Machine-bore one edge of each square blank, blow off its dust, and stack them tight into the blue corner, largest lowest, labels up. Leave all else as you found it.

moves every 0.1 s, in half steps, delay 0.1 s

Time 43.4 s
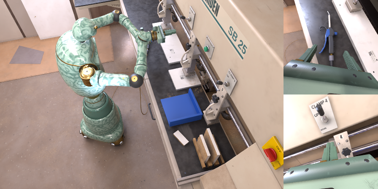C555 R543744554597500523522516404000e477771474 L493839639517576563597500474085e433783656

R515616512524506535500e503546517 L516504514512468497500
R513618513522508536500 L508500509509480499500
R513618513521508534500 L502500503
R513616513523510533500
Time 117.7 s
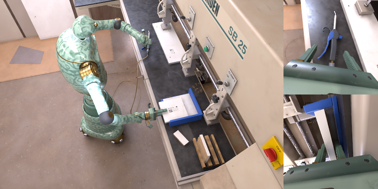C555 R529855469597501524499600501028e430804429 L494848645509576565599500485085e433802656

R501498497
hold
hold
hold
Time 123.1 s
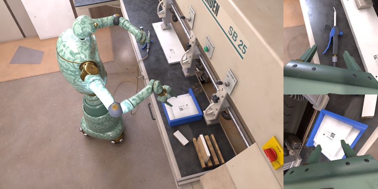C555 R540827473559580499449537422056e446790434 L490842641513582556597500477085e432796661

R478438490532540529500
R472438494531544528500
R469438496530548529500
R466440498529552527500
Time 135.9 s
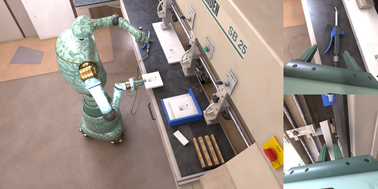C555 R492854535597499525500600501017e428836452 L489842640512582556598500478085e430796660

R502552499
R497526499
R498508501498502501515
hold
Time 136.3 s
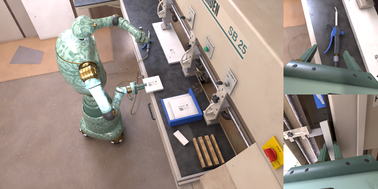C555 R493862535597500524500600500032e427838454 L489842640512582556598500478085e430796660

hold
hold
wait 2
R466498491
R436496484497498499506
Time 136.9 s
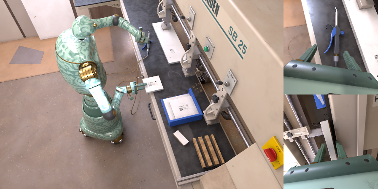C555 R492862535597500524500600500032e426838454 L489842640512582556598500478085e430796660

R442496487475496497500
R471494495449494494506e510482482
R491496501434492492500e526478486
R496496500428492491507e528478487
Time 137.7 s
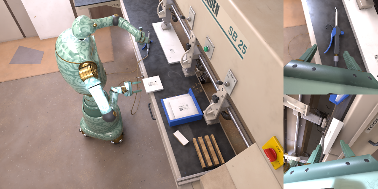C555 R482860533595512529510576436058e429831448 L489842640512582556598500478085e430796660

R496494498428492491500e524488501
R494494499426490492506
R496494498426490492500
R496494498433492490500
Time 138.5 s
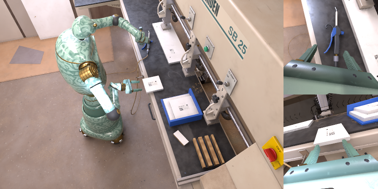C555 R480858532594525524525500403071e436828449 L489842640512582556598500478085e430796660

R527508505499500503500
R555516513499500506500
R580512518497500511500e544484522
R589504522496500517500e553476524
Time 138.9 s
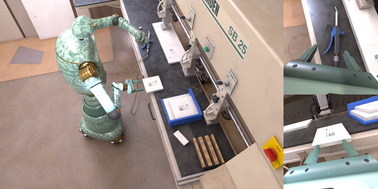C555 R488861534593528524524501403071e441827451 L489842640512582556598500478085e430796660

R592498523495500522500e554472525
R592498523495500522500e550472528
R589498522496500519500e550470530
R589498522496500519500
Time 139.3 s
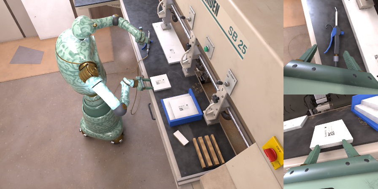C555 R508861539588541522524500403071e452821457 L489842640513582556598500478085e430796660

R592498523496500517500
R592500523497500511500
R594500522
R594500522
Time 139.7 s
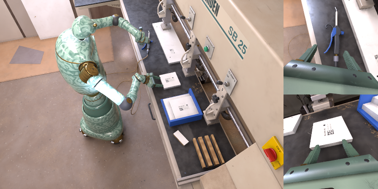C555 R524861543584550521524500403071e459817464 L489842640512582556598500478085e430796660

R594500522
R592500523
R589498522
R581498520
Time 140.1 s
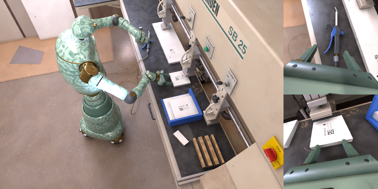C555 R545861548584550521524500403071e465814475 L489842640512582556598500478085e430796660

R561500514
R540502508
R529502505
R526500507
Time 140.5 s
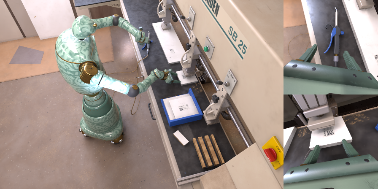C555 R559861551584550521524500403071e469811486 L489842640513582556598500478085e430796660

R517500504
hold
hold
hold
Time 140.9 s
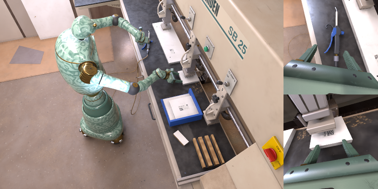C555 R561861552584550521525500403071e470810489 L489842640513582556598500478085e430796660

R470476490500500500460
R438446484500500500460
R436416484501502494460
R454398491503502489500e499472449
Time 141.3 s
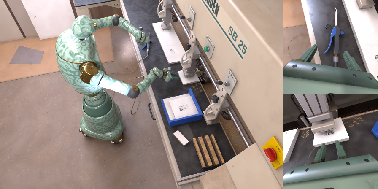C555 R554854550584550522525500403031e469809481 L489842640512582556598500478085e430796660

R474388500506502487500
R484386501505502485500
R487384499503502486500
R487382499503502486494
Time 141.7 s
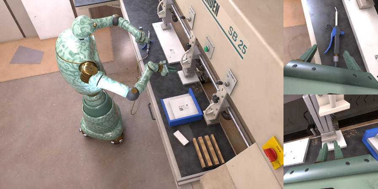C555 R548828550589540522523501403020e470802472 L489842640512582556598500478085e430796660

R487380501505502485500
R488384503505502485497
R491386501503502486500
R491384501503500486500
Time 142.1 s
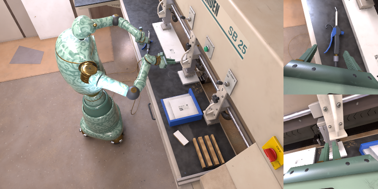C555 R546806550592531522522502403011e471797470 L489842640512582556598500478085e430796660

R491382501505500485500
R491382501505500485496e510456501
R491384501504500483500e509454504
R491386501502500485495
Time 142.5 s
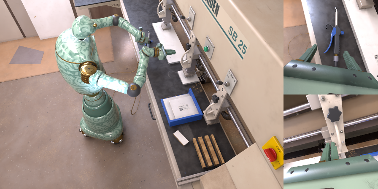C555 R544779550596520522522502403004e473786470 L489842640512582556598500478085e430796660

R492382503504500483500
R494382501504500483500
R494384501504500483500
R493382500502500485500
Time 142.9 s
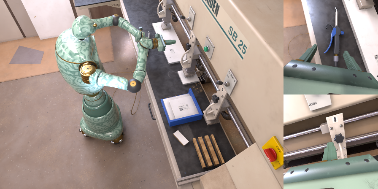C555 R543755550597508523523502403000e474777472 L489842640512582556598500478085e430796660

R494382501502498485500
R494382501504498483500
R494384501504498483500
R493384500503500482500
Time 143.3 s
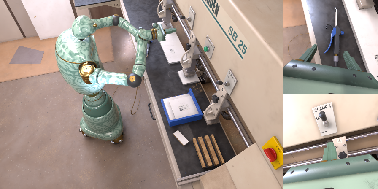C555 R542733551597498524524501403000e475770475 L489842640512582556598500478085e430796660

R494382499503500482500
R498386501502498485500
R519414507501498487500
R538446512503500489500
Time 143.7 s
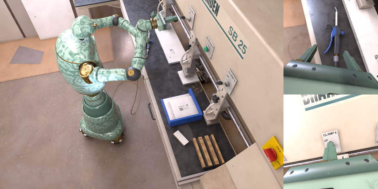C555 R543708551596486524524500403000e474757481 L489842640513582556598500478085e430796660

R546496514
R539534509501500497500
R521558503
R506564499
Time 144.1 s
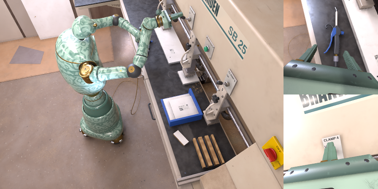C555 R549710553595481524524500403000e475759483 L488841640513582556598500478085e430796660

R517580501
R529576505
R522548505
hold
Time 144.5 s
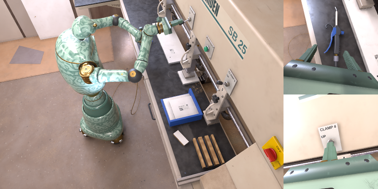C555 R552722554595482524524500403000e476766481 L489842640512582556598500478085e430796660

hold
hold
R506492464499502503500
R510482425498506504500e487482454
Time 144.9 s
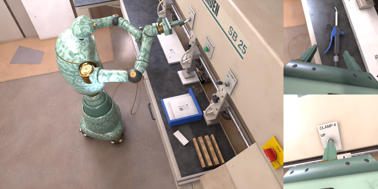C555 R552722553595482524524500403000e476767481 L489842640513582556598500478085e430796660

R516482398500512504500
R519494394500514504500
R522506396499514506500
R527506396499516506500
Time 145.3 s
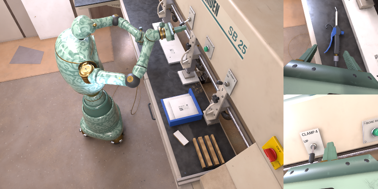C555 R556720530598486515515500401000e472765468 L489842640512582556598500478085e430796660

R526506394499516506500
R525504393499516506500
R524504395500516504500
R528504398500516504500
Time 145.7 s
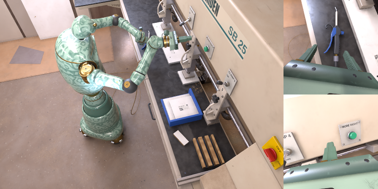C555 R562721508599489503503500400000e468766459 L489842640512582556598500478085e430796660

R540504406499510503500
R551502416499506503500
R551504442
R546502471
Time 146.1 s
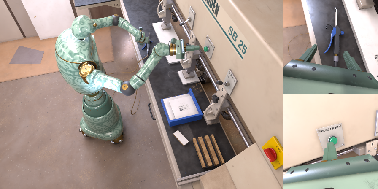C555 R572722491600492498498500400000e467765457 L489842640512582556598500478085e430796660

R537500496
R529498505
R514498508
hold
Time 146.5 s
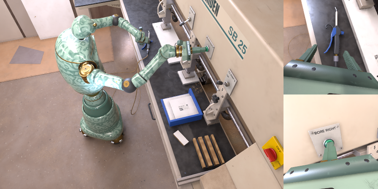C555 R578722490600492498498500400000e468764460 L489842640513582556598500478085e430796660

R505498504
hold
hold
R465504512
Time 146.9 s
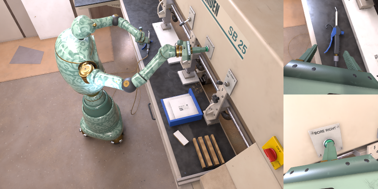C555 R578722490600492498498499400000e469764461 L489842640513582556598500478085e430796660

R429510526
R422516553501492497500
R432516576501486494500
R443520590501484494500
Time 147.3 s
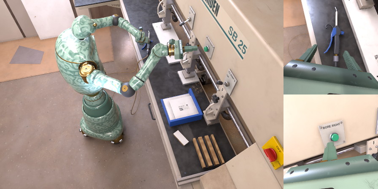C555 R564725500599490503503500400000e466768454 L489842640512582556598500478085e430796660

R450522593501484494500e506514506
R452522596500484496500e506508510
R451520595500484496500e511508517
R450518593501484494500
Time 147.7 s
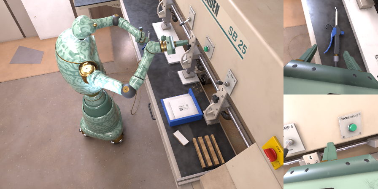C555 R554729519598486514514500401000e467771456 L489841640513582556598500478085e430796660

R452524593501484494500
R461518595501486494500
R472518598501488497500
R486514598
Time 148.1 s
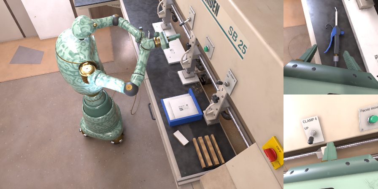C555 R546734536596483522523500403000e470774461 L489842640512582556598500478085e430796660

R504512594
R528508567
R544502536
R532498510
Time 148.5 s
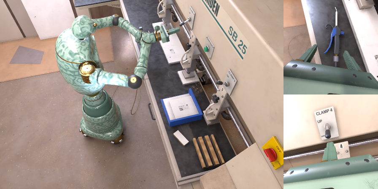C555 R549736553596483524524500403000e475775475 L489842641512582556598500478085e430796660

hold
hold
hold
hold
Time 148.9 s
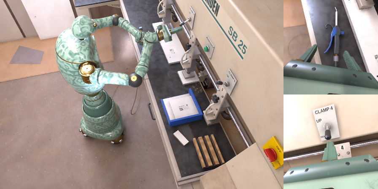C555 R552736554596483524524500403000e476774478 L489842640512582556598500478085e430796660

hold
hold
hold
hold
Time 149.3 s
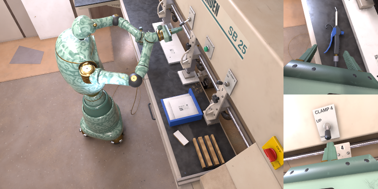C555 R552736554596483524524500403000e476774478 L489842640512582556598500478085e430796660

hold
hold
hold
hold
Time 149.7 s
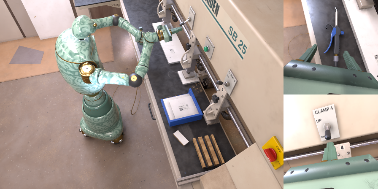C555 R552736554596483524524500403000e476774478 L489842640512582556598500478085e430796660

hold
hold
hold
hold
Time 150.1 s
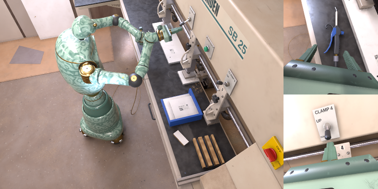C555 R552736554596483524524500403000e476774478 L489842640512582556598500478085e430796660

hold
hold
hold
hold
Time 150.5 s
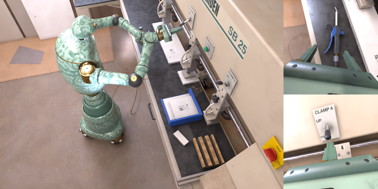C555 R552736554596483524524500403000e476774478 L489842640512582556598500478085e430796660

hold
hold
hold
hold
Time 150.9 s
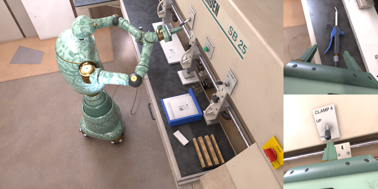C555 R552736554596483524524500403000e476774478 L489842640512582556598500478085e430796660

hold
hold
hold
R494476499
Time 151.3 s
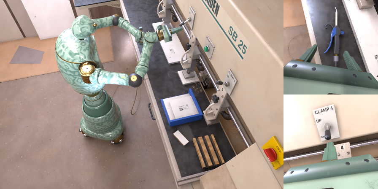C555 R552736554596483524524500403000e476774478 L489842640512582556598500478085e430796660

R490452499
R490440499
R493434500
R504444502499500498500
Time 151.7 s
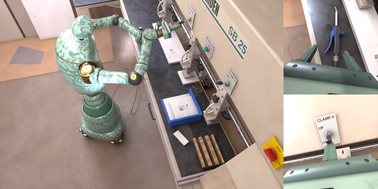C555 R551727553596483524524500403000e476770479 L489842640512582556598500478085e430796660

R507452503
R507470503
hold
hold
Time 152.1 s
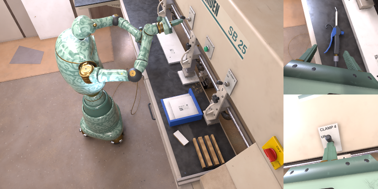C555 R552720554596483524524499403000e476765481 L489842640512582556598500478085e430796660

hold
hold
R462516493
R429540485501500502500
R441576489510498515500
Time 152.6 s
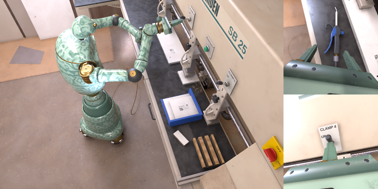C555 R549721553595483524524499403000e475766480 L489842640512582556598500478085e430796660

R479600501515498528500e501542490
R506618513521500537500e504546507
R513622518522500538500e504544510
R513620518522502538500
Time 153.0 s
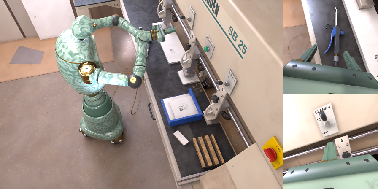C555 R543743553597500524524516404000e476777477 L489842640512582556598500478085e430796660

R512618516519504538500
R513618513519506538500
R513618513518506536500
R514618510520510535500
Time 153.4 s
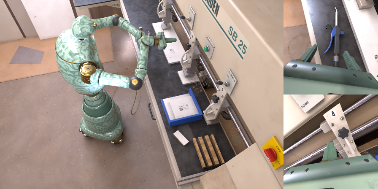C555 R546768557595522523514535407000e476787480 L489842640512582556598500478085e430796660

R514616510518512533500
R514616510518514533500
R514616508518516533500
R513616506520518532500
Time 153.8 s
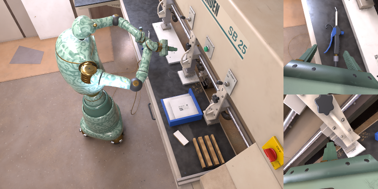C555 R549793559589542519496549413000e475796486 L489842640512582556598500478085e430796660

R514616503522520531500
R514616500522524531500
R516612499524526530500
R518612498527530528500
